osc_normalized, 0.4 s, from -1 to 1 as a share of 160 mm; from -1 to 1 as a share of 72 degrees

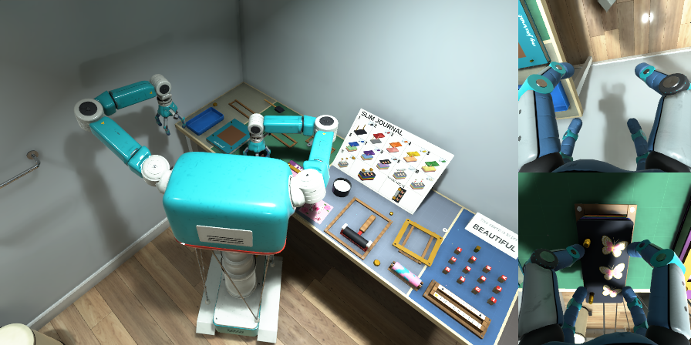R 380 -48 60, 0 0 -100, -99 -16 0, 69, tips 0 -40 123, 43 0 124, 0 42 124, -42 0 123. L 404 343 208, -1 0 -100, -100 1 1, 93, tips 0 53 123, 53 0 124, 0 -53 123, -54 0 123. Base. Camera -628 -184 1194, 63 8 -77, 12 -99 -1

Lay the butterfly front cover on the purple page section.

[-0.003, 0.000, -0.017, 0.000, 0.000, 0.000, 0.15, 0.000, 0.000, 0.000, 0.000, 0.000, 0.000, 0.000, 0.000, 0.000, 0.000, 0.000, 0.000, 0.000, 0.000, 0.000, 0.000, 0.000, 0.000, -0.47, 0.000, 0.000, 0.000, 0.000, 0.000, 0.000, 0.000, 0.000, 0.000, 0.000, 0.000, 0.000, 0.000, 0.000, 0.000]
